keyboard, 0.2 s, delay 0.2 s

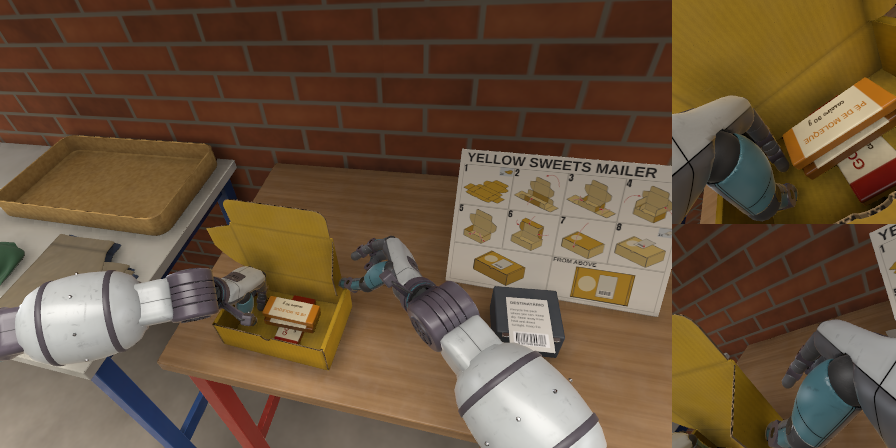R -50 677 566, -78 53 34, 37 -4 93, 29, tips 20 24 153, 22 91 155, 8 54 93. L -284 812 574, -6 100 4, -31 2 -95, 6, tips 21 -39 153, 23 -78 155, 9 -54 93. Base. Camera 835, -9 69 71, 99 12 0

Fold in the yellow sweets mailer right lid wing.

R> a10 r1 w3 x1 thumb 0 1 0 L> z16 thumb 0 1 0 index 0 -1 0
